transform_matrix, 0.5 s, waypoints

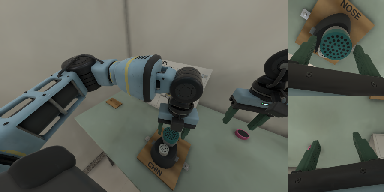R 559 -158 166, 0 -1 -100, -11 99 -1, 64. L 447 43 116, 0 1 -100, 23 -97 -1, 73. Base. Camera 217 40 443, 71 37 -60, 46 -89 0
right matrix: -0.994 -0.110 -0.004 0.559 -0.110 0.994 -0.007 -0.158 0.004 -0.006 -1.000 0.166; gripper: 0.064
left matrix: 0.973 0.232 -0.001 0.447 0.232 -0.973 0.005 0.043 0.000 -0.006 -1.000 0.116; gripper: 0.073
base: 0.000 0.000 0.000

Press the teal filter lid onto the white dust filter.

right matrix: -0.994 -0.110 -0.003 0.558 -0.110 0.994 -0.006 -0.158 0.004 -0.006 -1.000 0.166
left matrix: 0.973 0.232 -0.002 0.431 0.232 -0.973 0.005 0.087 -0.001 -0.006 -1.000 0.168
